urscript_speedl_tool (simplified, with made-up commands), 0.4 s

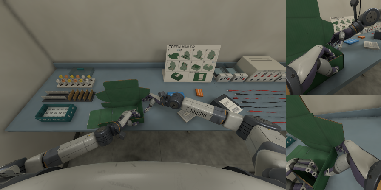R 4 571 363, -73 64 -24, -25 9 97, 89, tips 15 -5 124, 21 99 126, 4 99 125, -13 99 122, -27 97 106. L -33 589 269, 64 75 19, -15 37 -92, 25, tips 16 -27 124, 21 -66 125, 4 -67 125, -12 -63 122, -27 -64 109. Base. Head 0 52. Camera 636, 0 79 62, 100 0 0

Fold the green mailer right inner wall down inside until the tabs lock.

right: speedl(in_tool([0.001, 0.000, 0.001, -0.02, 0.00, -0.01]), a=5)
right: rq_move(26)
right: set_thumb([0.000, 0.000, 0.000])
right: set_index([0.000, -0.001, -0.003])
right: set_middle([-0.003, 0.000, 0.000])
right: set_ring([0.000, 0.000, 0.000])
right: set_little([0.000, 0.000, 0.000])
left: speedl(in_tool([0.005, 0.002, 0.039, -0.05, 0.02, -0.05]), a=5)
left: rq_move(189)
left: set_thumb([0.000, 0.000, 0.000])
left: set_index([0.000, 0.000, 0.000])
left: set_middle([0.000, 0.000, 0.000])
left: set_ring([0.000, 0.000, 0.000])
left: set_little([0.000, 0.000, 0.000])
set_base([0.000, 0.000, 0.000])
set_head([0.00, 0.00])
